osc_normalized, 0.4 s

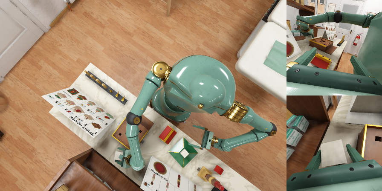R 659 -231 916, 24 -66 -71, -94 -33 -1, 76. L 296 135 1019, 21 -98 -7, -98 -21 0, 110. Base. Camera 380 -185 2166, -14 -8 -99, -48 88 0

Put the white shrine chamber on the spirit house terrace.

[0.001, -0.002, -0.005, 0.000, 0.000, 0.000, -0.38, 0.000, 0.000, 0.000, 0.000, 0.000, 0.000, -1.00, 0.000, 0.000, 0.000]
